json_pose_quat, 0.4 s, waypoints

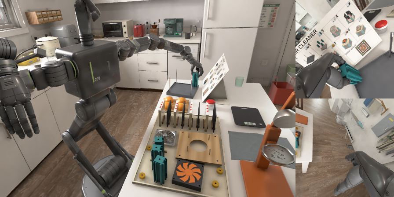R 274 -455 1160, 0 0 -100, 94 -35 0, 96, tips 15 -12 123, 21 106 124, 4 106 125, -13 107 122, -28 104 102. L 308 784 875, 1 0 -100, -99 -16 -1, 31, tips 15 -23 124, 23 -68 125, 6 -69 125, -10 -43 56, -22 -42 51. Base. Camera 818 -611 1452, -52 71 -47, 82 57 -6
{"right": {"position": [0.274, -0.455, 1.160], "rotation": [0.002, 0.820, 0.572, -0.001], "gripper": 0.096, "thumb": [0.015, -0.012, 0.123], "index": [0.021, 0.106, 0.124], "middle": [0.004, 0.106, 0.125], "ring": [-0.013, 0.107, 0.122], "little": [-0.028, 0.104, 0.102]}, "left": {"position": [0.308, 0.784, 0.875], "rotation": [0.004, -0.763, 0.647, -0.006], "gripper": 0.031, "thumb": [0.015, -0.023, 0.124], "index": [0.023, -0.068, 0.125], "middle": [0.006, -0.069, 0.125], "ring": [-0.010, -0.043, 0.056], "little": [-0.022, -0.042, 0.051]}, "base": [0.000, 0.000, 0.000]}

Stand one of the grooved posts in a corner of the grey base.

{"right": {"position": [0.275, -0.455, 1.160], "rotation": [-0.001, 0.817, 0.577, -0.001]}, "left": {"position": [0.309, 0.786, 0.873], "rotation": [0.003, -0.765, 0.644, -0.008], "gripper": 0.017, "thumb": [0.017, -0.041, 0.119], "index": [0.022, -0.057, 0.122], "middle": [0.005, -0.060, 0.122]}, "base": [0.000, -0.001, -0.001]}
